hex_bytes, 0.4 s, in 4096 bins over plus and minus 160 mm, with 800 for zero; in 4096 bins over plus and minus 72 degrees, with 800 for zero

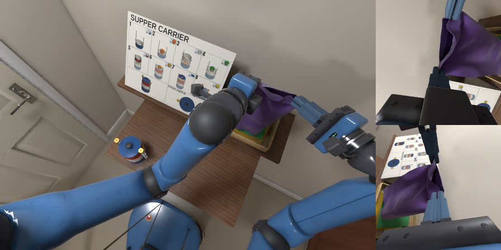R 282 388 231, -44 26 86, 20 -91 37, 2. L 172 383 286, 57 42 70, -20 90 -38, 2. Base. Camera 1037, 2 92 40, 100 -2 0

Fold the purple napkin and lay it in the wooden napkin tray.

79C75084280D7FD811F7D7F78AA8797EF8017FFF76800800800
